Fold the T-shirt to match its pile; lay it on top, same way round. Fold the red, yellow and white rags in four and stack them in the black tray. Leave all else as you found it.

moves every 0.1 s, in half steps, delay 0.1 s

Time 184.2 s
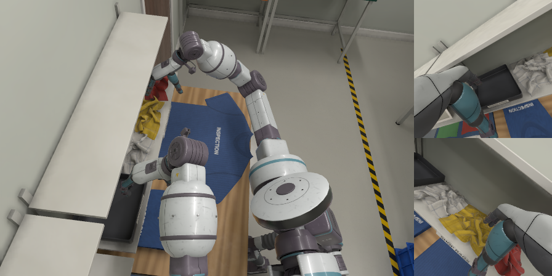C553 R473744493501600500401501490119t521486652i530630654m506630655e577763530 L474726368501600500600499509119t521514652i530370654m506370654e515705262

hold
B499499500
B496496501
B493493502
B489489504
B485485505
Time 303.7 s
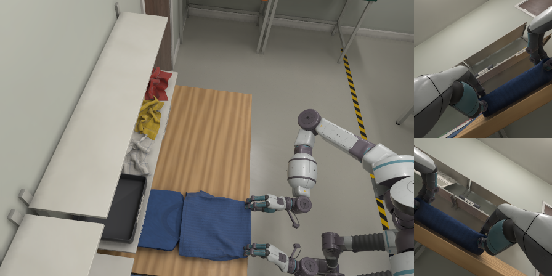C553 R579840403411545501455411501000t525551651i529574655m506570653e664809511 L574840351412545517544589491001t521450651i530428654m505428654e646822226

R521520497 L521520497502500502500e510512500
R519518498500500502500 L521518499502500502500e510512500
R517516498500500502500 L519516498e508510500
R515514499 L515512499500500502500
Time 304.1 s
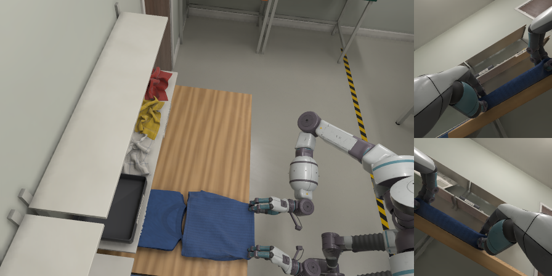C553 R584845402410543501457410500000t525551651i529574655m506570653e665812510 L578845350411543517542590492001t521450651i530428654m505428654e648825226

R510508500500500502500 L509508498
R506504499 L506506499
hold
hold
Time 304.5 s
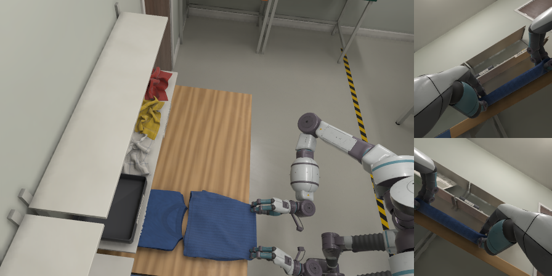C553 R586847402409542501458409501000t525551651i529574655m506570653e666814510 L581847350411542517542591492001t521450651i530428654m505428654e649826226

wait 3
L500500498
R500500498
hold
hold
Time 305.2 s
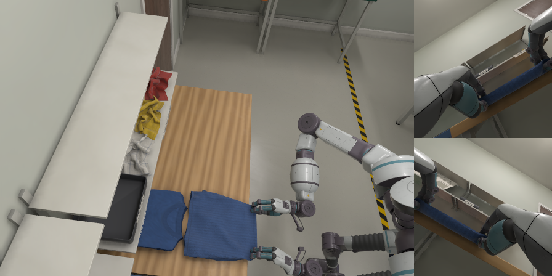C553 R586847402409542501458409501000t525551651i529574655m506570653e666814510 L581847350411542517542591492001t521450651i530428654m505428654e649826225

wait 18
Rt499518493i500483494m501495498
Rt498511496i500487496m500497499
Rt497498500i500495498m500502500
Rt496491502i500500499m500504501
Rt496490502m500504501
Rt497492501m500503501
Rt499495500i500502501m500502500
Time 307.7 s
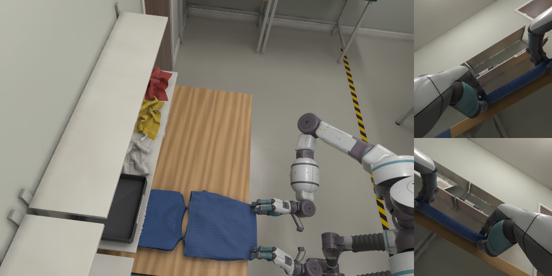C553 R586847402409542501458409501010t522544653i530574654m506574654e666814510 L581847350411542517542591492001t521450651i530428654m505428654e649826225

Rt500497500i500503501m500503500
R500498500m500503500
hold
hold
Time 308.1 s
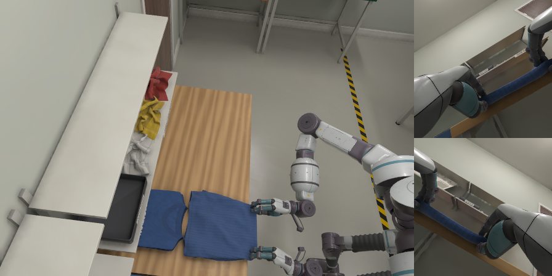C553 R586846402409542501458409501018t521539654i530577655m506577655e666814510 L581847350411542517542591492001t521450651i530428654m505428654e649826225

hold
Rt500499500i500501500m500501500
Rt500497500i500504500m500503500
hold
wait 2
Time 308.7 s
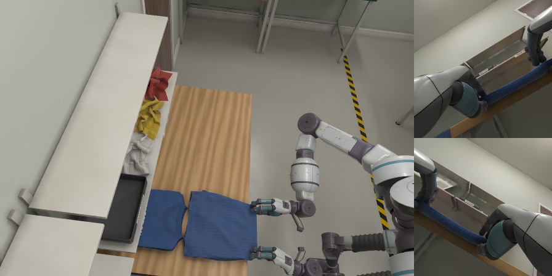C553 R586846402409542501458409501025t521536654i530581655m506581655e666814510 L581847350411542517542591492001t521450651i530428654m505428654e649826225

hold
Rt501499500m500501500
R500500498t501497500i500503500m500503500
hold
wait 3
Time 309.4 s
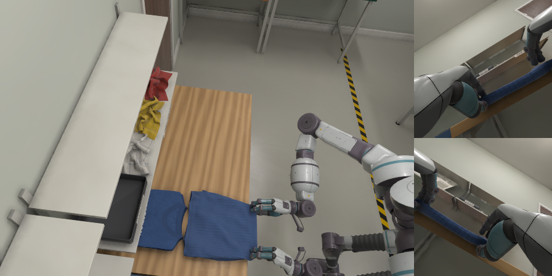C553 R586846401409542501458409501031t522533654i530584655m506584655e666814510 L581847350411542517542591492001t521450651i530428654m505428654e649826225

Rt500499500m500501500
Rt500496500i500503500m500504500
Rm500503500
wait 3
Ri500501500m500501500
R500498500t500497500i500503500m500504500
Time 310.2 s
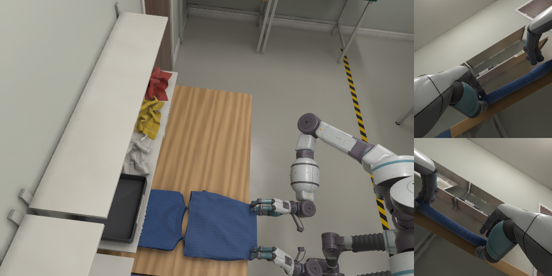C553 R586846401409542501458409501038t521529654i530587655m506587655e666814510 L581847350411542517542591492001t521450651i530428654m505428654e649826225

hold
hold
hold
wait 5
R499500496t500504500i500496500m500497500
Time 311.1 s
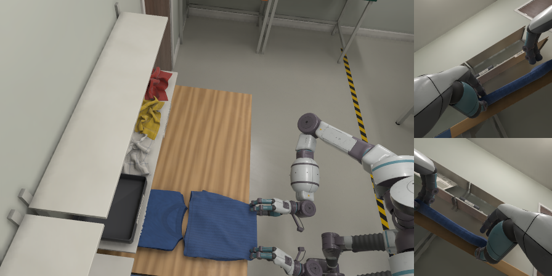C553 R586846401409542501458409501044t521526654i530590655m505591655e666814510 L581847350411542517542591492001t521450651i530428654m505428654e649826225

R500500492498496500500t500508500i500492500m500493500
R499500487496492501500t500511500i500489500m500490500
R497498485494492501500t500503499i500497499m500498499
R496498481492490500500t501510498i500493498m500496499e493494496
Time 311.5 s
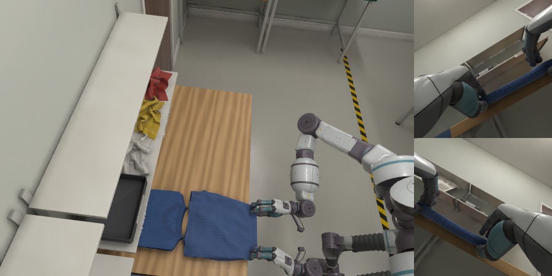C553 R586846399409542497458409501027t521535654i530581655m506583655e665814510 L581847350411542517542591492001t521450651i530428654m505428654e649826225

R495500476492488500500t500498500i500502500m501500500
R495500476492486500500t500496500i500504500m500501500
R495500476492486500500i500505501
R495498478494488501500t500493500i500506500m500505500
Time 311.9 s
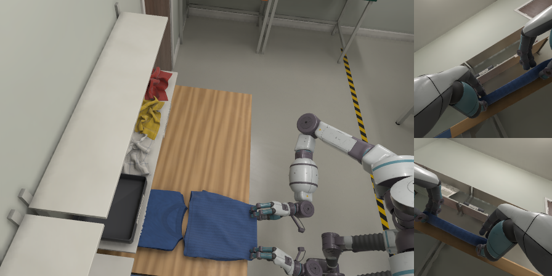C553 R585846393410541485458409503030t521533653i530583654m506584654e664814509 L581847350411542517542591492001t521450651i530428654m505428654e649826225

R496498481494490501500t500498500i500502500m500502500
R497498485494492501500t500496500i500504500m500504500
R498498491t500496500i500504500m500504500
R499500496i500504500
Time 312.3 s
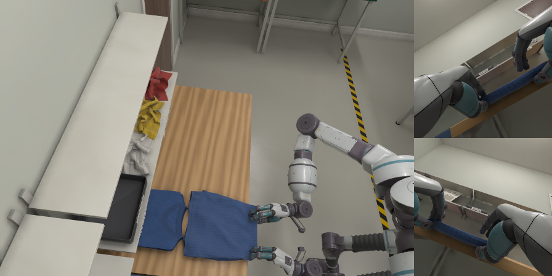C553 R584846390411540479458409504038t521529653i530587655m506587654e664814509 L581847350411542517542591492001t521450651i530428654m505428654e649826225

R500500498500498500500
hold
hold
R498502502t500502500i500498500m500498500e494496499
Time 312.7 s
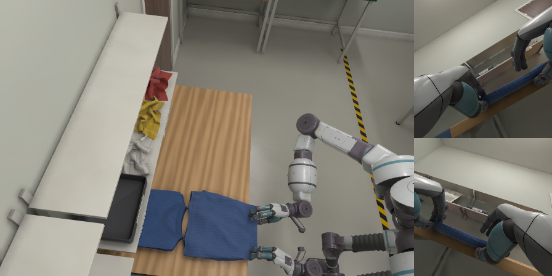C553 R584846389411540478458409504043t521526653i530590655m506590654e664814509 L581847350411542517542591492001t521450651i530428654m505428654e649826225

Rt500503500m500499500
R496502501t501511499i500494499m500497499
Rt500502500i500498500m500498500
R498504502t500503500i500496500m500496500
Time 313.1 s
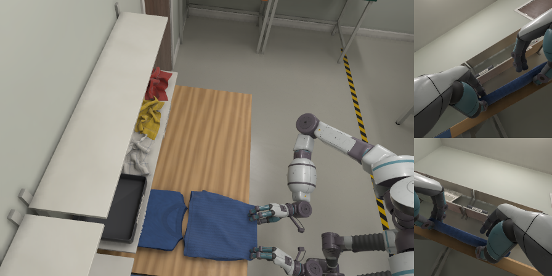C553 R584846390411540478458409504033t522533652i530585654m506588654e663813509 L581847350411542517542591492001t521450651i530428654m505428654e649826225

R498504502t499501501i500497501m500496501
R498502502i500496500m500496500
R498502502t500503500i500496500m500495500
Rt501505499i500496499m500498499
